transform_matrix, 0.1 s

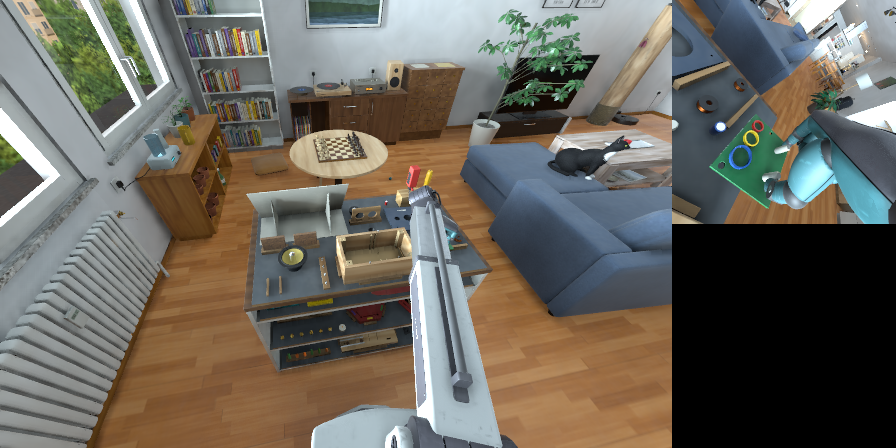R 691 -218 173, -25 -4 -97, 15 -99 1, 25, tips 15 15 122, 15 77 123, 7 33 71, -8 29 65, -17 31 56. Base. Camera 37 172 879, 73 2 -69, 2 -100 0
matrix: 0.956 0.152 -0.251 0.691 0.146 -0.988 -0.044 -0.218 -0.255 0.005 -0.967 0.173; gripper: 0.025; thumb: 0.015 0.015 0.122; index: 0.015 0.077 0.123; middle: 0.007 0.033 0.071; ring: -0.008 0.029 0.065; little: -0.017 0.031 0.056
base: 0.000 0.000 0.000

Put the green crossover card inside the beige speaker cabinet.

matrix: 0.958 0.169 -0.233 0.694 0.163 -0.986 -0.048 -0.170 -0.238 0.008 -0.971 0.184; gripper: 0.010; thumb: 0.016 0.037 0.117; index: 0.017 0.055 0.120; middle: 0.007 0.032 0.071; ring: -0.008 0.029 0.063; little: -0.017 0.031 0.057
